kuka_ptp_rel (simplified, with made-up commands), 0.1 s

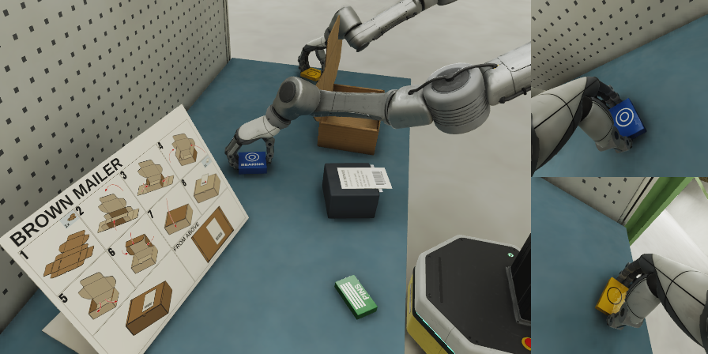R joints 51 38 -71 65 29 -56 82, 789 -310 869, -1 -1 -100, 91 -41 0, 65, tips 12 8 134, 25 89 135, 6 89 135, -11 90 131. L joints 53 28 -61 50 30 -47 69, 839 264 874, 3 -8 -100, -94 -33 0, 69, tips 12 -8 134, 25 -93 135, 7 -94 135, -11 -94 131. Torso joints 866. Base. Camera 556 1108 1540, 22 -74 -63, -96 -28 0

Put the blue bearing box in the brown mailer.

R: PTP_REL {A1 0.67, A2 2.18, A3 0.54, A4 3.63, A5 0.94, A6 -1.56, A7 -0.57}
R: GRIP(49.8)
R: SET_index({index_x -0.1, index_y 0.9, index_z 0.1})
L: PTP_REL {A1 0.52, A2 2.67, A3 -0.25, A4 4.72, A5 1.23, A6 -2.46, A7 0.35}
L: GRIP(54.0)
